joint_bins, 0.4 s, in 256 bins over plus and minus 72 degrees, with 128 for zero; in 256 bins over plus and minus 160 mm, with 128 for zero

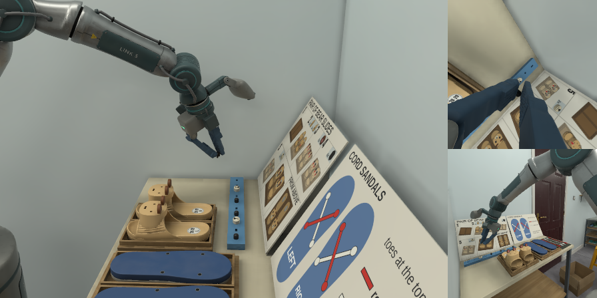R joints 17 25 92 21 42 62, 676 -137 140, 44 11 -89, 90 -6 43, 8. Torso joints 44. Base. Camera 111 -1013 517, 52 78 -34, 83 -56 0

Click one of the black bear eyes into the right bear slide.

144 123 134 141 161 46 17 128 128 128 128
